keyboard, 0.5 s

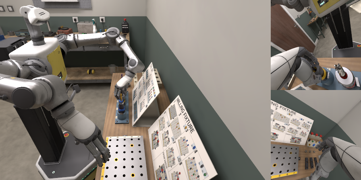R -143 441 322, 0 100 0, 86 0 -51, 104, tips 9 -10 133, 25 112 135, 7 113 135, -11 113 131. L -91 608 860, 1 100 0, 76 0 66, 33, tips 15 -26 134, 26 -74 135, 7 -77 135, -11 -71 132. Base. Camera 735, 0 55 84, 100 0 0

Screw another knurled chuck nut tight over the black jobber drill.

L> e57 x15 thumb 0 -1 0 index -1 -1 1
